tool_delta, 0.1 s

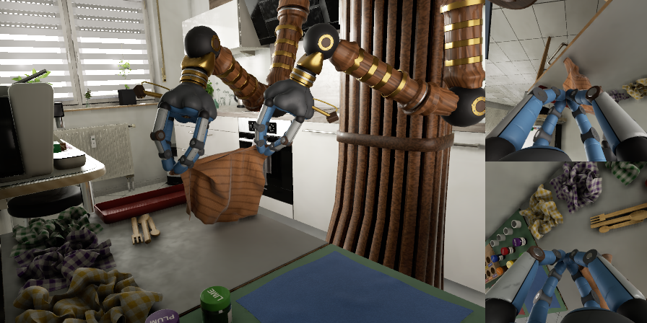R -153 153 680, -24 89 -38, 59 44 68, 7, tips 0 -14 177, 5 -1 173, -1 12 176, -11 2 176. L 52 153 834, -48 87 11, 44 35 -83, 3, tips 0 11 177, 11 -2 177, 0 -11 177, -12 3 178. Base. Camera 1100, -1 22 98, 100 5 0

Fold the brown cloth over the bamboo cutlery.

R489502513499499499493t500508496i493500495m501488493r512499492 L505516505499502500497t500492496i486502492m500515491r517497490 B500500500
